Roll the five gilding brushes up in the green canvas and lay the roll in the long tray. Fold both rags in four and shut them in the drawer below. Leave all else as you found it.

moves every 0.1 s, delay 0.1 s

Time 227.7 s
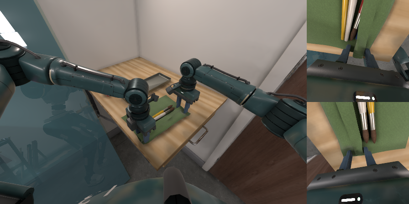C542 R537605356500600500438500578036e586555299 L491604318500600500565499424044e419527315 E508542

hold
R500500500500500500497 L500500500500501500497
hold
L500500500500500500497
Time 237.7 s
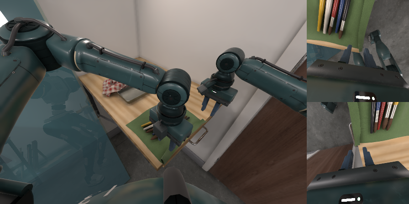C542 R558588339499600500433500574030e609550287 L512588305500600500567500426037e440519318 E508542

R494492521 L496494530e490499499
R494493521 L496494529e493499499
R495495517 L497496524
R496496513 L498497517
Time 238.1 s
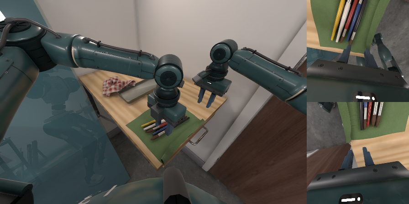C542 R556585347500600500433500574030e603548292 L511585316500600500567500426041e436519318 E508542

R498498506 L499498509
hold
R500500500
hold
L500501500
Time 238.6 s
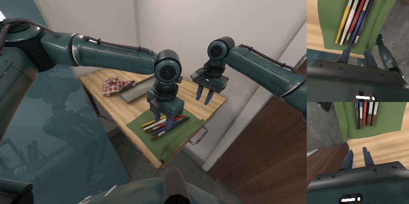C542 R555585349500600500433500574030e602547293 L510585319500600500567500426041e436519318 E508542

L499505500500501500500
L498510500500503500497
L496517501500506500500
L495521502500507500500
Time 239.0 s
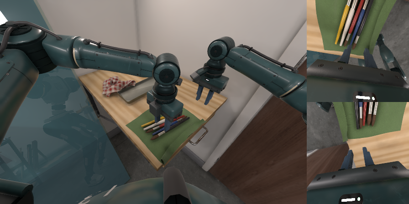C542 R555585349500600500433500574030e602547293 L509589319500600500564500423038e435522318 E508542

L495523502500508500500
L496523502500508500500
L497519501500506500500
L498513501500504500497
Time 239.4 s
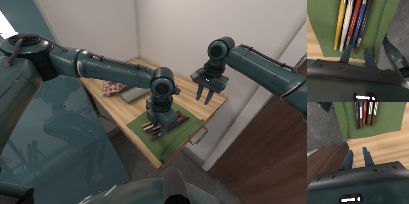C542 R555585349500600500433500574030e602547293 L508598320500600500555500417038e434527319 E508542

L499506500500503500497
L499502500
L499500500500500500500
hold
L500500500
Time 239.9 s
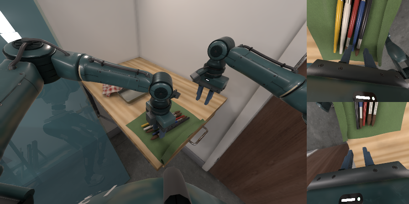C542 R555585349500600500433500574030e602547293 L507600320500600500553500415035e434528319 E508542

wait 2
L501501501
L502502501
L502503502e504498500
L502504502
L502503502
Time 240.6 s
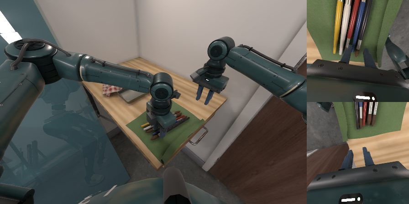C542 R555585349500600500433500574030e602547293 L508600320500600500553500415035e435527319 E508542

L502503501
hold
hold
hold
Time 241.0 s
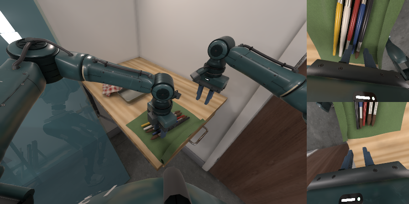C542 R555584349500600500433500574030e602547293 L509601321500600500553500415035e436528319 E508542

L500501500
L500502500
L500503500
L500503500
L500503500
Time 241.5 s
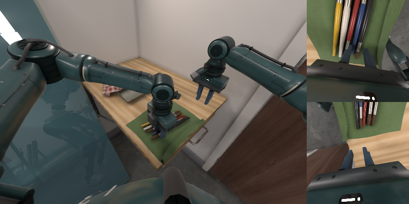C542 R555584349500600500433500574030e602547293 L509602321500600500553500415035e436529320 E508542

L500503500
L500503500
L500500500
hold
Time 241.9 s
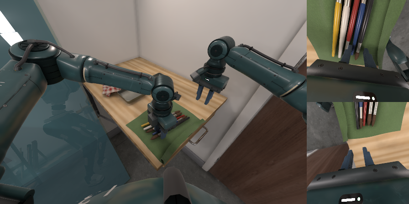C542 R555584349500600500433500574030e602547293 L509603321500600500553500415035e436529320 E508542

hold
hold
hold
hold
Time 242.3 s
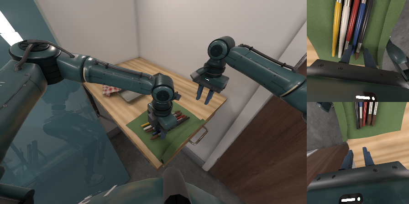C542 R555584349500600500433500574030e602547293 L509603321500600500553500415035e436529320 E508542

L500500500500500500496
hold
L500500500500500500496
hold
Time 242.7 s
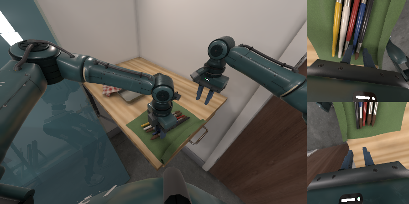C542 R555584349500600500433500574030e602547293 L509603321500600500553500415028e436529320 E508542

L500500500500500500496
hold
L500500500500500500496
hold
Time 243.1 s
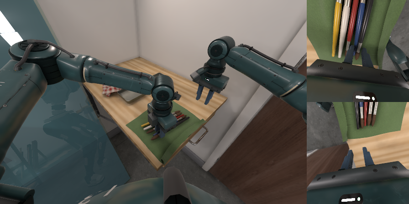C542 R555584349500600500433500574030e602547293 L509603321500600500553500415023e436529320 E508542

L500500500500500500496
hold
L500500500500500500496
hold
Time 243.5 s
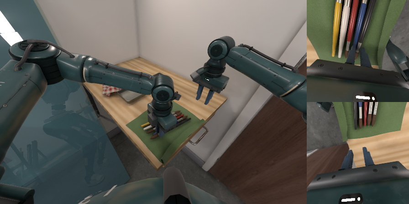C542 R555584349500600500433500574030e602547293 L509603321500600500553500415012e436529320 E508542

L499501500500500500497
hold
L500502500500500500497
L500502500
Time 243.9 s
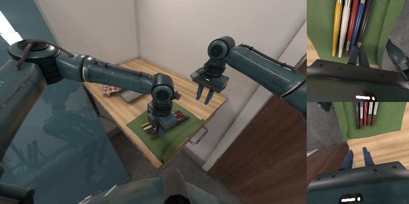C542 R555584349500600500433500574030e602547293 L509602321500600500553500415005e436528320 E508542

L500504499499500501497
hold
hold
hold
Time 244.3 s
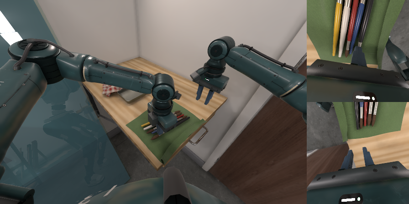C542 R555584349500600500433500574030e602547293 L509602321500600500553500415000e436528320 E508542

L500500500
hold
hold
hold
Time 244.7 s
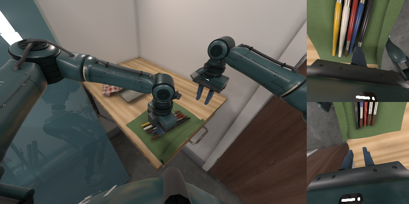C542 R555584349500600500433500574030e602547293 L509602320500600500553500415000e436528320 E508542

hold
L500498501
L501495501
L501492500
L501491500500500499514
